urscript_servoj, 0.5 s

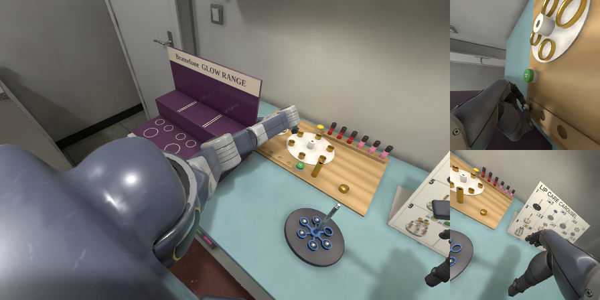R joints -32 43 20 114 -23 -115 -5, 479 -116 194, 0 0 -100, 100 0 0, 96, tips 15 -12 123, 21 106 124, 4 106 125, -13 107 122, -28 104 102. L joints 29 64 -56 32 0 -91 49, 569 499 24, -50 27 -82, -48 -88 0, 5, tips 18 -32 106, 18 -60 108, 6 -44 68, -10 -40 61, -21 -39 55. Torso joints 563. Base. Head 51 46. Camera 86 64 606, 44 54 -72, 77 -63 0
servoj([-0.5604, 0.7481, 0.3463, 1.9813, -0.4071, -2.0023, -0.0803]) # right
rq_move(0) # right
set_thumb([0.015, -0.012, 0.123]) # right
set_index([0.021, 0.106, 0.124]) # right
set_middle([0.004, 0.106, 0.125]) # right
set_ring([-0.013, 0.107, 0.122]) # right
set_little([-0.028, 0.104, 0.102]) # right
servoj([0.5001, 1.1154, -0.9726, 0.5658, -0.0079, -1.5856, 0.8601]) # left
rq_move(242) # left
set_thumb([0.018, -0.032, 0.106]) # left
set_index([0.018, -0.060, 0.108]) # left
set_middle([0.006, -0.044, 0.068]) # left
set_ring([-0.010, -0.040, 0.061]) # left
set_little([-0.021, -0.039, 0.055]) # left
set_torso([0.563])
set_base([0.000, 0.000, 0.0000])
set_head([0.8833, 0.7967])

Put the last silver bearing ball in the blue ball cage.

servoj([-0.5610, 0.7467, 0.3465, 1.9820, -0.4068, -2.0015, -0.0798]) # right
servoj([0.6374, 1.0525, -1.0211, 1.0594, 0.0503, -1.6549, 0.7014]) # left
rq_move(249) # left
set_thumb([0.018, -0.033, 0.105]) # left
set_index([0.018, -0.057, 0.106]) # left
set_middle([0.006, -0.043, 0.067]) # left
set_ring([-0.010, -0.042, 0.059]) # left
set_little([-0.021, -0.040, 0.054]) # left
